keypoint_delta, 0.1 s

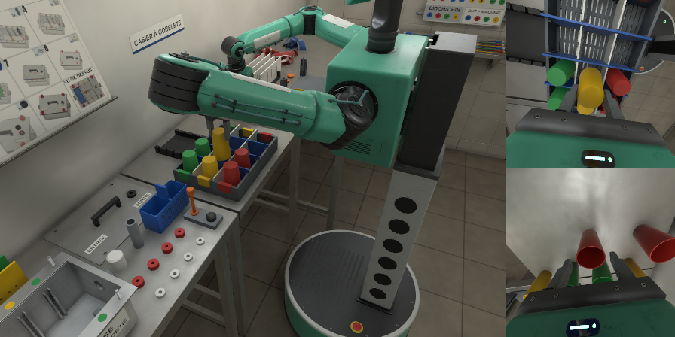R -71 650 1356, 10 98 19, -90 1 43, 74. L -133 613 976, 1 100 0, 90 -1 -43, 48. Base. Camera 1618, -2 61 79, 100 4 0

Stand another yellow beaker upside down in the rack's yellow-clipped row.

R503523504498501502498499501 L501530499491500506505499499 B500500500
